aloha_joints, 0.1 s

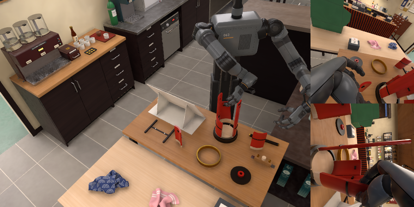R joints 89 -3 -123 111 79 -111 144, 302 -59 199, -6 -73 -68, 95 -25 19, 3, tips 17 35 123, 24 55 125, 6 55 125, -13 42 57. L joints 19 35 -7 93 82 -86 17, 528 184 290, -53 -60 -60, -85 43 31, 39, tips 17 -6 124, 27 -87 125, 6 -36 100, -16 -88 121. Torso joints 919. Base. Camera 1499 -364 1361, -73 -11 -68, -4 99 -12
[0.324, 0.606, -0.123, 1.628, 1.436, -1.506, 0.294, 0.41, 0.017, -0.006, 0.124, 0.027, -0.087, 0.125, 0.006, -0.036, 0.100, -0.016, -0.088, 0.121, 1.550, -0.060, -2.155, 1.932, 1.373, -1.936, 2.511, 0.04, 0.017, 0.035, 0.123, 0.024, 0.055, 0.125, 0.006, 0.055, 0.125, -0.013, 0.042, 0.057, 0.919, 0.000, 0.000, 0.000]

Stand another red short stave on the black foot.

[0.323, 0.606, -0.123, 1.629, 1.436, -1.506, 0.294, 0.41, 0.017, -0.005, 0.124, 0.027, -0.087, 0.125, 0.006, -0.036, 0.101, -0.016, -0.088, 0.121, 1.553, -0.061, -2.173, 1.933, 1.355, -1.930, 2.507, 0.00, 0.021, 0.064, 0.109, 0.023, 0.039, 0.117, 0.006, 0.039, 0.116, -0.013, 0.041, 0.058, 0.919, 0.000, 0.000, 0.000]
